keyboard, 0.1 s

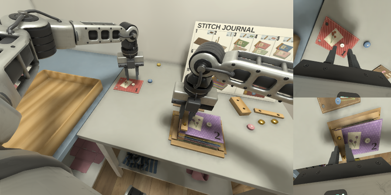R 132 350 254, 1 100 1, 96 0 -28, 19. L -70 382 510, 0 100 0, 99 0 11, 34. Base. Head 25 46. Camera 439, 0 72 70, 100 0 0

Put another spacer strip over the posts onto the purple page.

R> f3 x19 L> f11
